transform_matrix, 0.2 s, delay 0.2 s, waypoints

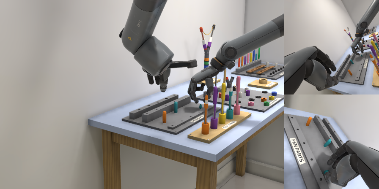R 527 -323 43, 0 0 -100, 92 40 0, 17, tips 17 30 123, 25 64 125, 6 64 124, -13 40 66. L 487 87 207, 17 -48 -86, -50 71 -50, 14, tips 17 -32 124, 25 -62 124, 6 -62 125, -14 -63 121. Camera -12 1062 491, 48 -83 -28, -87 -50 -1
right matrix: -0.399 0.917 0.004 0.527 0.917 0.399 0.001 -0.323 -0.001 0.004 -1.000 0.043; gripper: 0.017; thumb: 0.017 0.030 0.123; index: 0.025 0.064 0.125; middle: 0.006 0.064 0.124; ring: -0.013 0.040 0.066
left matrix: -0.848 -0.502 0.168 0.487 -0.515 0.708 -0.483 0.087 0.124 -0.496 -0.859 0.207; gripper: 0.014; thumb: 0.017 -0.032 0.124; index: 0.025 -0.062 0.124; middle: 0.006 -0.062 0.125; ring: -0.014 -0.063 0.121

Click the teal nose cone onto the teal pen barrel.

right matrix: -0.409 0.913 0.005 0.527 0.913 0.409 -0.003 -0.323 -0.005 0.003 -1.000 0.029; gripper: 0.008; thumb: 0.017 0.034 0.123; index: 0.024 0.058 0.125; middle: 0.006 0.059 0.125
left matrix: -0.846 -0.506 0.168 0.487 -0.519 0.706 -0.482 0.087 0.125 -0.495 -0.860 0.207; thumb: 0.017 -0.031 0.123; index: 0.025 -0.062 0.125; middle: 0.006 -0.063 0.125; ring: -0.014 -0.062 0.121
